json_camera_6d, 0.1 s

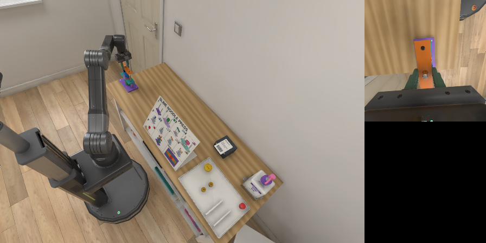R -451 -432 1394, -11 55 83, -79 45 -41, 33. Base. Camera 1928, 11 -55 -83
{"arm": {"position": [-0.451, -0.432, 1.394], "rotation": [0.598, 0.705, -0.381, -0.793, 0.453, -0.407], "gripper": 0.033}, "base": [0.000, 0.000, 0.000]}

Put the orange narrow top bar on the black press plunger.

{"arm": {"position": [-0.452, -0.426, 1.404], "rotation": [0.598, 0.705, -0.382, -0.793, 0.453, -0.407], "gripper": 0.023}, "base": [0.000, 0.000, 0.000]}
